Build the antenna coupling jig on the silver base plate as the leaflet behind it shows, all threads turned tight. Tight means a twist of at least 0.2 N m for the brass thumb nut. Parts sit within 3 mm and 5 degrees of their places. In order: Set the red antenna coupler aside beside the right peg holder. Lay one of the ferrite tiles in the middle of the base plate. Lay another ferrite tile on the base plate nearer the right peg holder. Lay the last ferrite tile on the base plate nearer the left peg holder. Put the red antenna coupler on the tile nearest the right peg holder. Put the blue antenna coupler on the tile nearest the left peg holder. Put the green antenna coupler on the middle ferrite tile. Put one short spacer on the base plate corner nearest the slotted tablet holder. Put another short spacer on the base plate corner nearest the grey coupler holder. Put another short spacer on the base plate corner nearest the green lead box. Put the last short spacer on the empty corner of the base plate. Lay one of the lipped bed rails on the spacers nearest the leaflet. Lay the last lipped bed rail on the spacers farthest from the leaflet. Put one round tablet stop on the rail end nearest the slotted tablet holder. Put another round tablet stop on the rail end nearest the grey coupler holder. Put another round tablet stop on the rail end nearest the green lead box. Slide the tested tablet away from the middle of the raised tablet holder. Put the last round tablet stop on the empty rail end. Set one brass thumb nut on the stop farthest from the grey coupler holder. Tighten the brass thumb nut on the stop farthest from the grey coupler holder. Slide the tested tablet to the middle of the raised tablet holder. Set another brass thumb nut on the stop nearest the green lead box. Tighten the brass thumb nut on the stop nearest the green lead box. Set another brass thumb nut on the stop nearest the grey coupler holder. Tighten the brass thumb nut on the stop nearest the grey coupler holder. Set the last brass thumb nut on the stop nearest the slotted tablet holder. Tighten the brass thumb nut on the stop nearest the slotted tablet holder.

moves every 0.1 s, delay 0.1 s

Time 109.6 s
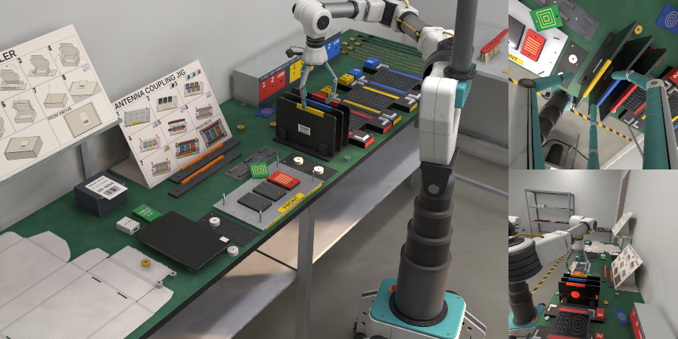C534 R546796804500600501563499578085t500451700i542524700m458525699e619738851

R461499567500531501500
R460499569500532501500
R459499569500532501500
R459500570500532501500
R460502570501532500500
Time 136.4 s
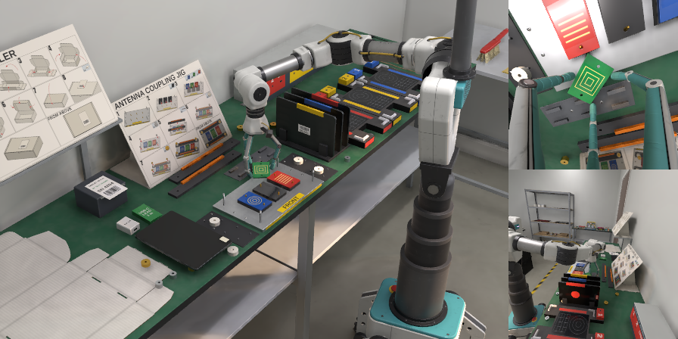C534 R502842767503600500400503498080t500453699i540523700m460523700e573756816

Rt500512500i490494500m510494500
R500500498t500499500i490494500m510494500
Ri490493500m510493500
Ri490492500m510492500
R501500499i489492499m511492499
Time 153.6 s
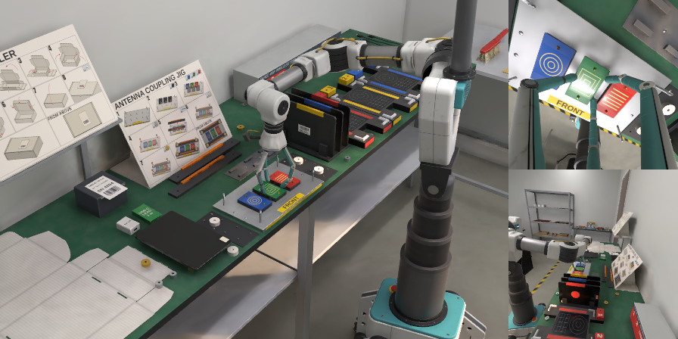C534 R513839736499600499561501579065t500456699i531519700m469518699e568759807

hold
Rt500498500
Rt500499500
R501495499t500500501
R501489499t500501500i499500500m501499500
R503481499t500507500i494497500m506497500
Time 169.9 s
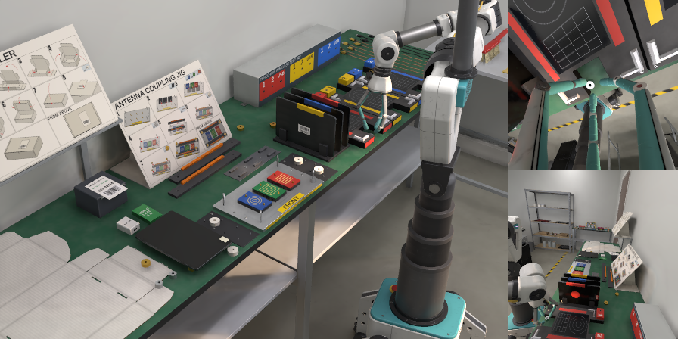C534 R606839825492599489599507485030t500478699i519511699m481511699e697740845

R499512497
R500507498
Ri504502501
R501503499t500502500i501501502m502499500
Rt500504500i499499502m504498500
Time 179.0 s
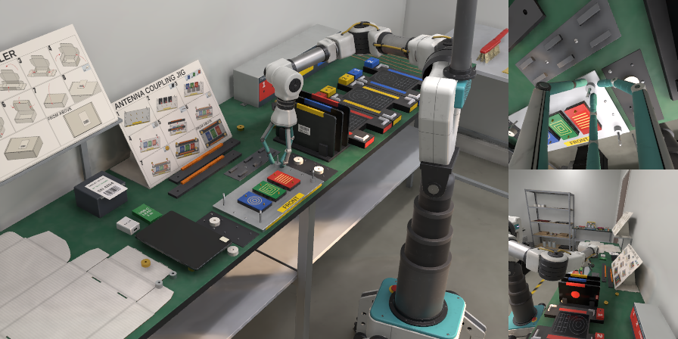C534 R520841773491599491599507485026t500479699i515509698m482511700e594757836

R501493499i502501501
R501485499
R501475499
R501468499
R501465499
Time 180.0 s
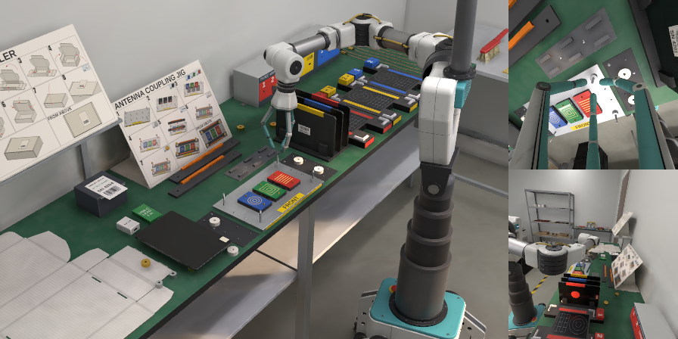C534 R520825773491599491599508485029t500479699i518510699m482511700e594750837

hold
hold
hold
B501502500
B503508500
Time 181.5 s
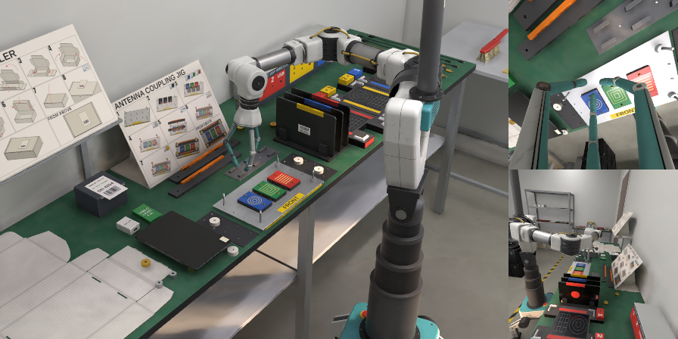C534 R488823738491599491599508485029t500479699i518510699m482511700e563749805

B523566500
B522564500
B521560500
B520554500
B517548500
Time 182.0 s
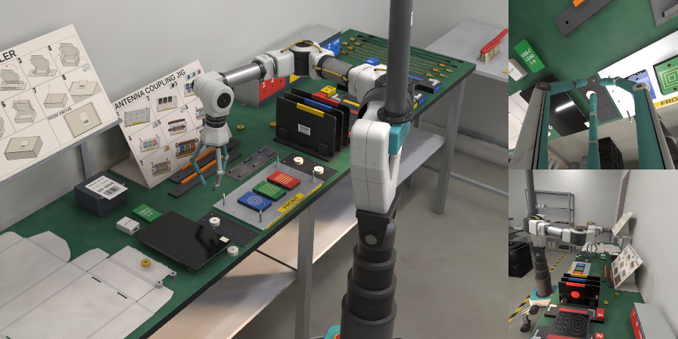C534 R464823712491599491599507485029t500479699i518510699m482511700e540749779

B515541500
B512533500
B508524500
B504514500
hold
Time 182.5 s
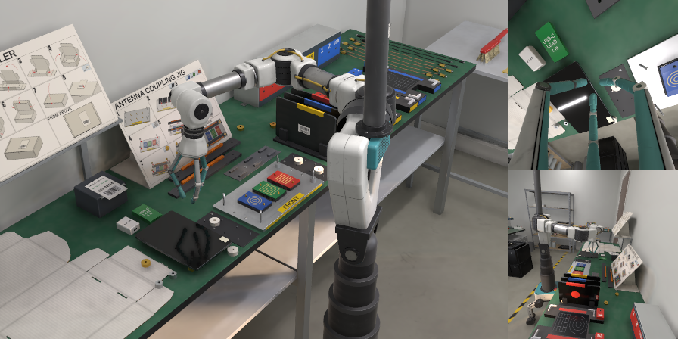C534 R451823698491599491599507485029t500479699i518510699m482511700e525749763

hold
hold
hold
hold
hold
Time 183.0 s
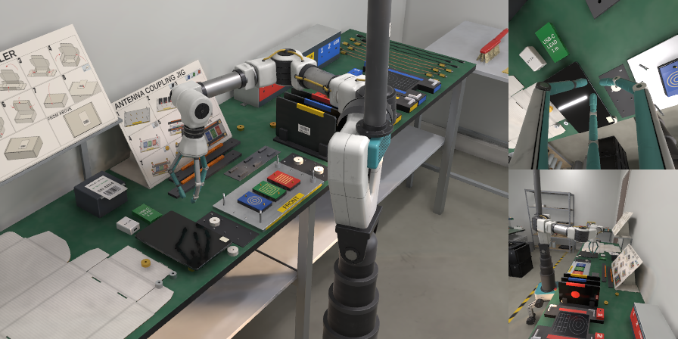C534 R452823699491599491599508485029t500479699i518510699m482511700e526749764

hold
hold
hold
hold
R499499490
R496500480
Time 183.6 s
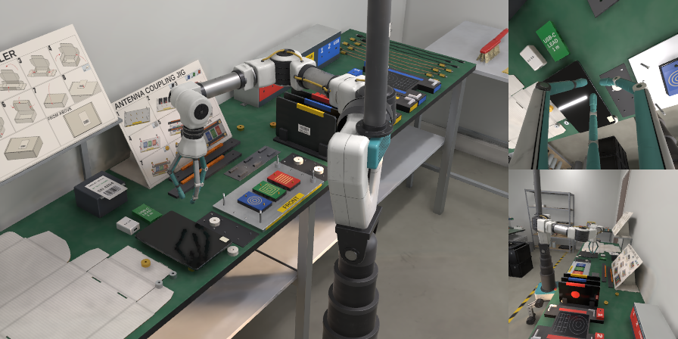C534 R451823698491599491599508485029t500479699i518510699m482511700e525749763

R493501466501499499500
R490502454502499499500
R487502442503498498500
R485502432503498498500
R483502424503497498500
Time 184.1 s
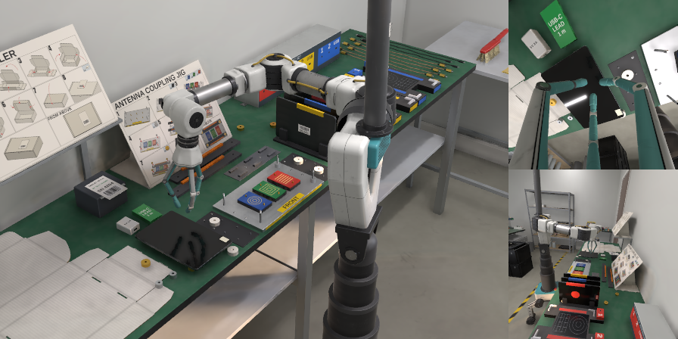C534 R448824683493599493599506487029t500479699i518510699m482511700e511749750

R483503421503497498500
R483503420503497497500
R484504422503498497500
R485504427503498498500
R487505435503498499500
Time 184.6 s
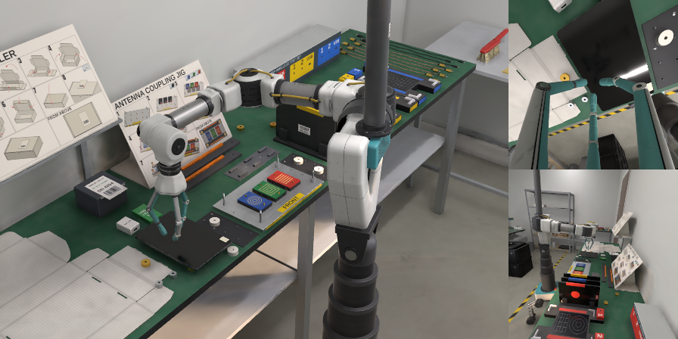C534 R441825655497600496599502490029t500479699i518510699m482511700e496750728

R489505446502498499500
R491505457
R494505469501499499500
R496505478
R498505485
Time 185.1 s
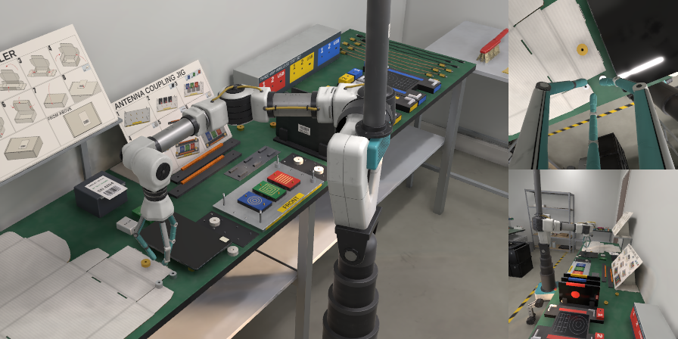C534 R436828633500600499600500493029t500479699i518510699m482511700e488751706

R498505490
R499504494
R500503497
hold
hold
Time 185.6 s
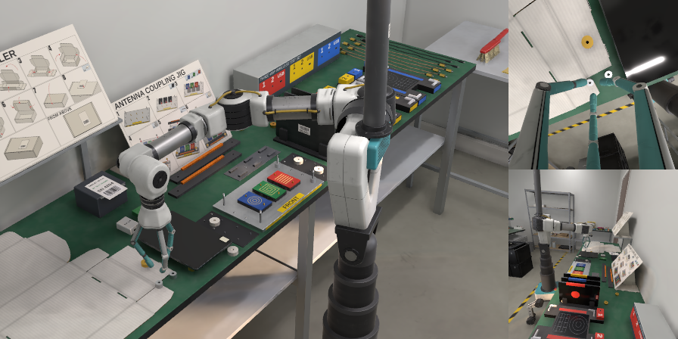C534 R435830629500600500600500493029t500479699i518510699m482511700e487752702

hold
hold
R500505495
R499512491
R498521489
R498526490
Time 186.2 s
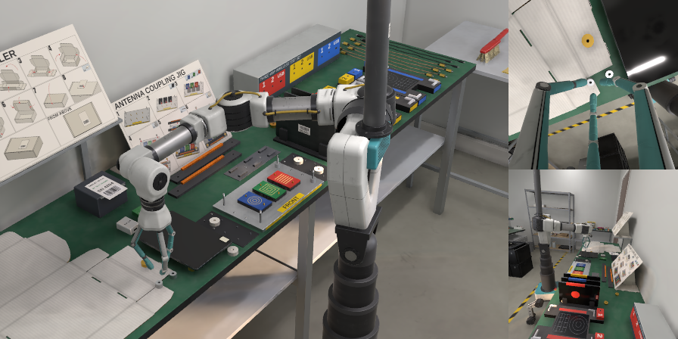C534 R435832628500600500600500493029t500479699i518510699m482511700e487753701

R499527494
R500524497
R501518498
R501513499
R501508499
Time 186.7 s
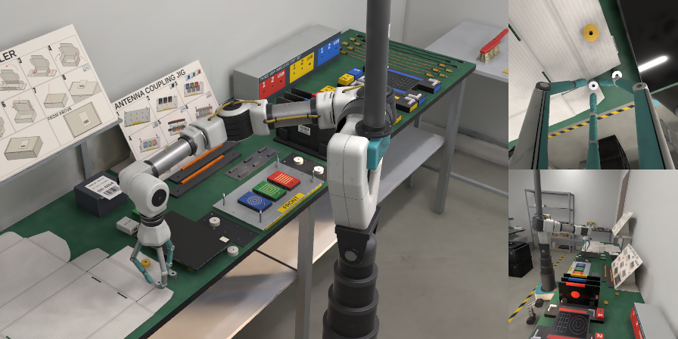C534 R434842626500600500600500493029t500479699i518510699m482511700e487758697

hold
hold
Rt500503500i498499500m503498500
Rt500505500i496498500m505497500
Rt500505500i496498500
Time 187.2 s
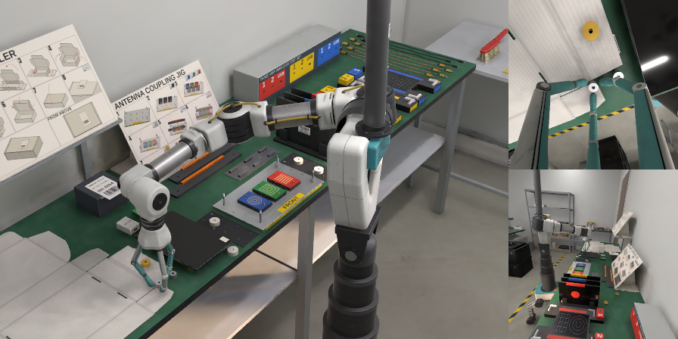C534 R434844626500600500600500493026t500481699i517510699m483510700e487759697

Rt500505500i496498500m505497500
Rt500505500i496497500m505497500
Rt500505500i496497500m505497500
Rt500502499i497498499m504498499
Rt500506497i491495496m509495496
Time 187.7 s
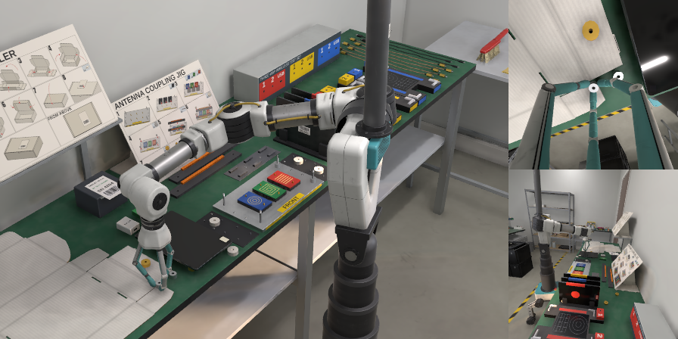C534 R434844626500600500600500493016t500486700i513508700m488507700e487759697

Rt500507497m510494496
Rm508495496
hold
hold
R501492499
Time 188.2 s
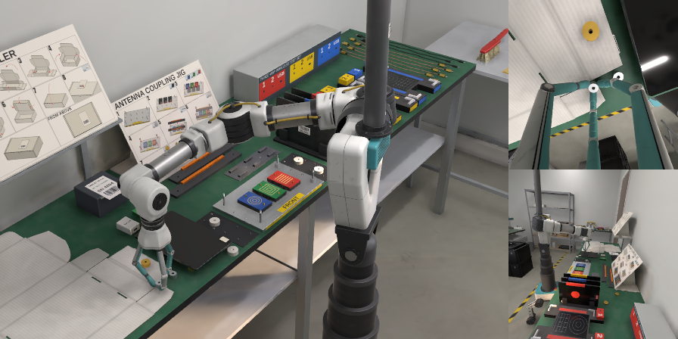C534 R434844626500600500600500493014t500487699i512508699m489507699e488759697

R501484500
R503471505
R506463512
R513460527
R520462543
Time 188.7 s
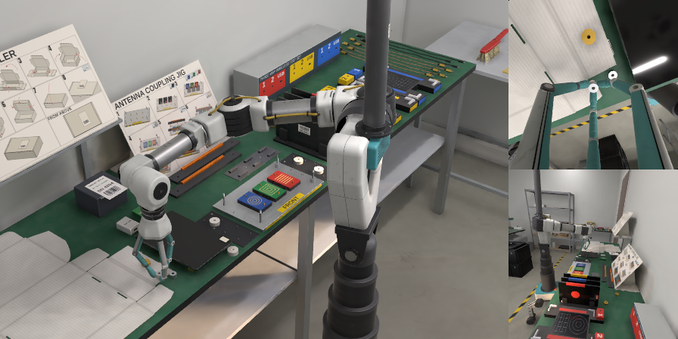C534 R435835628500600500600500493014t500487699i512508699m489507699e487755699

R527471559
R531479568
R534488572
R535494573
R535497574i493494497m507494497
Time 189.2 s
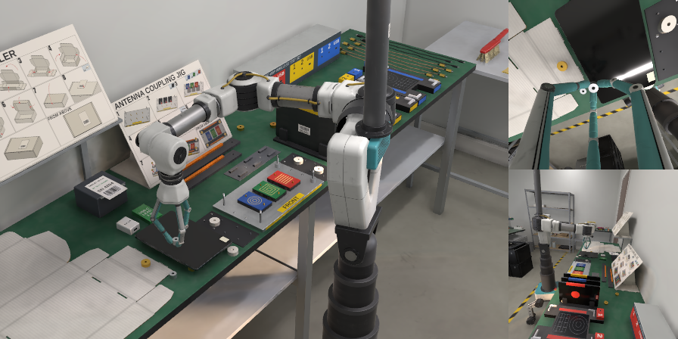C534 R448825656499600499600501493014t500487699i512508699m489507699e497749731

R534499574501500499500
R534499574
R534499573
R534499572
R533500571e557495550
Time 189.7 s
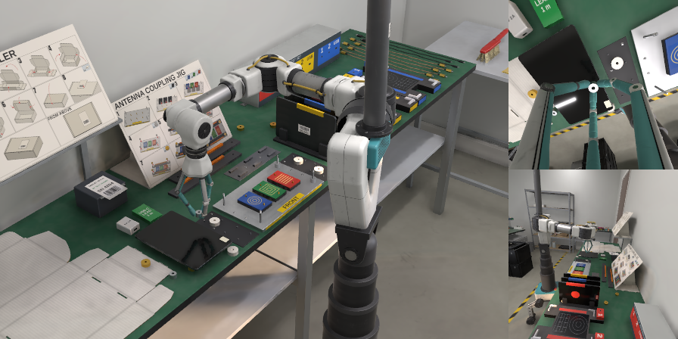C534 R460825684499600500600501493014t500486699i513507699m488507699e512748752

R531501566
R528501560
R523501549
R518502539
R513502528
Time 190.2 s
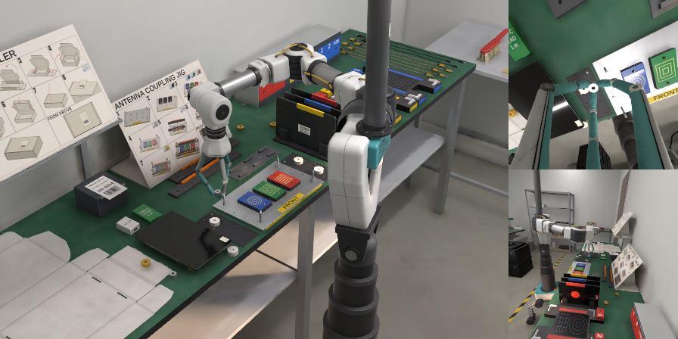C534 R473826711500600500600500493014t500486699i513507699m488507699e538747771

R510503520
R507503513
R505503508
R503503504
hold
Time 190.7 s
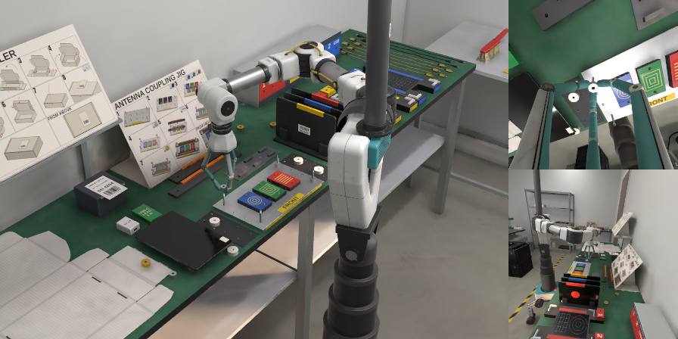C534 R476827717500600500600500493014t500486699i513507699m488507699e543747774

R501501500
hold
hold
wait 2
R500501497
R499503496
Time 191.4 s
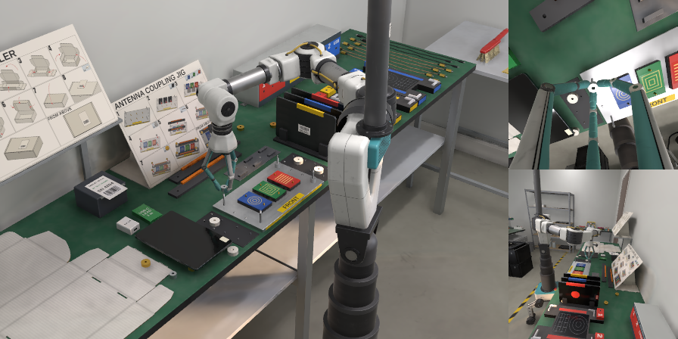C534 R476828717500600500600500493014t500486699i513507699m488507699e544748774

R499503496
R499502497
R500501498
R501502498
R501503499
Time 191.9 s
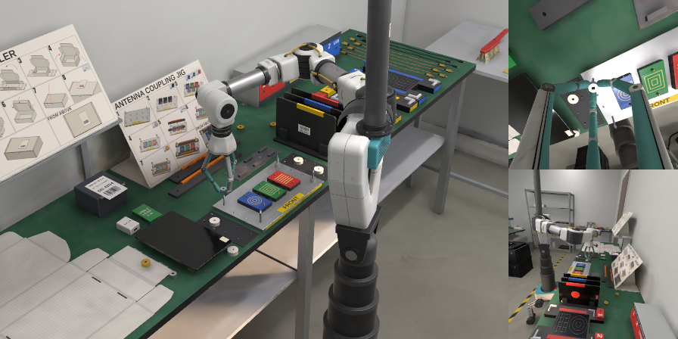C534 R476830717500600500600500493014t500486699i513507699m488507699e543748773

R501505499
R500505499
R500506499
R500506499
R500506499
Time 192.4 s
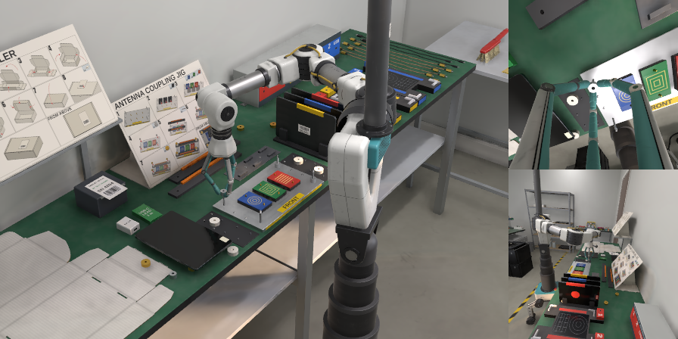C534 R476832717500600500600500493014t500486699i512507699m488506699e543749773

R500506499
R500506499
R501506499
R501506499
R501506499
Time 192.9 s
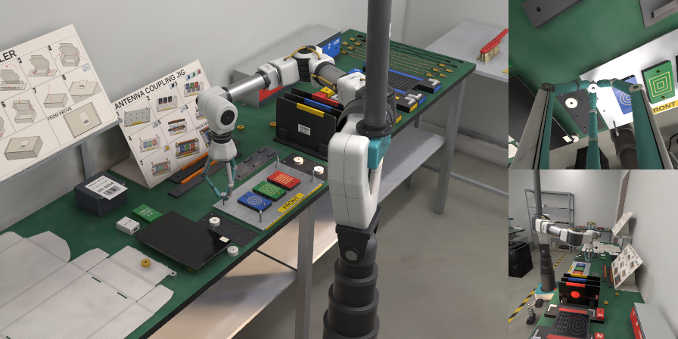C534 R476835717500600500600500493015t500486699i512507699m488507699e543751773

R500506499
R500506499
R500506499
R500506499
R500506499
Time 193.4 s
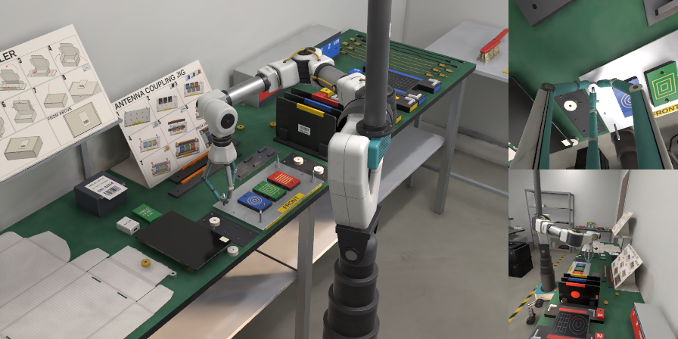C534 R476838717500600500600500493014t500486699i512507699m488506699e543752773

R500506499
R501506499
R501505499
R501505499
R500504499
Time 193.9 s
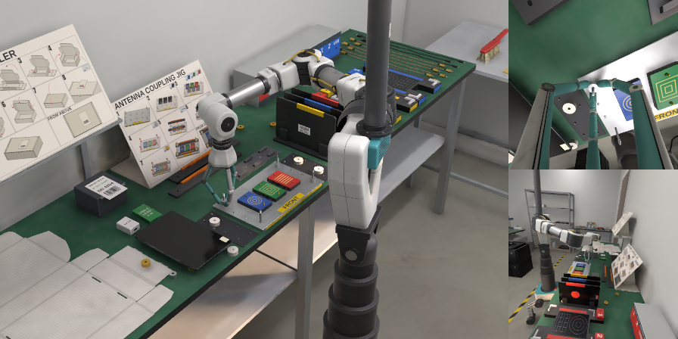C534 R476841717500600500600500493015t500486699i512507699m488506699e543754773

hold
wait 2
Rt500506498i495494498m506495498
Rt500502499i498498499m503498499
Rt500499500i500501500m499500500
Rt500499500i501501500m499501500
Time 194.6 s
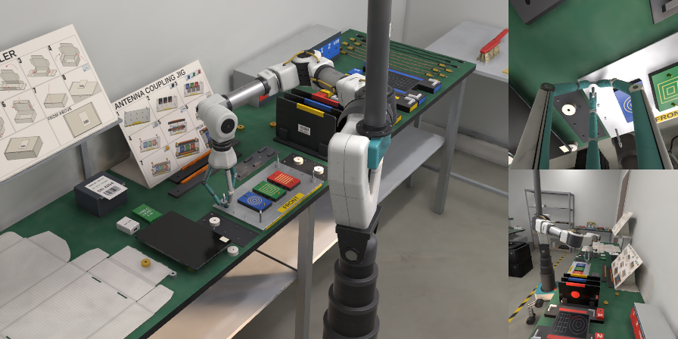C534 R476842717500600500600500493015t500486699i513508699m488507699e543754773

Rt500498500i502501500m499501500
Rt500498500m498501500
Rt500496500i504501500m496502500
Ri502501500
hold
